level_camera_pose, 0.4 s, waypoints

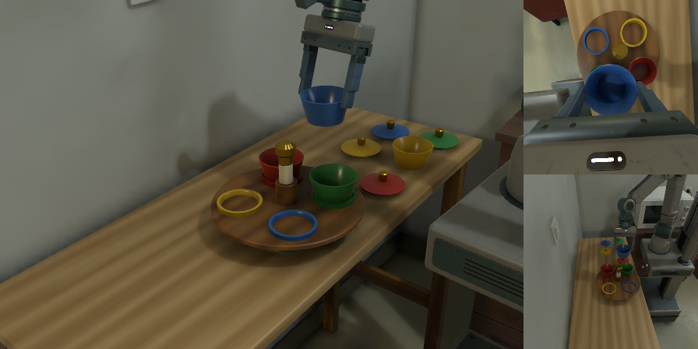R 90 340 883, -21 96 -20, -69 0 73, 81. Camera 574, -2 48 88, 100 5 0
R522585471479596480431500573081

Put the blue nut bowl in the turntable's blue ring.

R513587447486596474413500550074
